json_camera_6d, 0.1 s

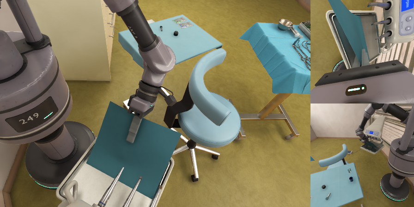R -78 112 600, -34 90 27, -28 18 -94, 2. Camera 665, 11 -59 -80
{"arm": {"position": [-0.078, 0.112, 0.600], "rotation": [0.900, 0.396, -0.185, -0.275, 0.185, -0.943], "gripper": 0.002}}

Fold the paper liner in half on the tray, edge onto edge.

{"arm": {"position": [-0.073, 0.096, 0.586], "rotation": [0.895, 0.407, -0.183, -0.328, 0.322, -0.888], "gripper": 0.000}}
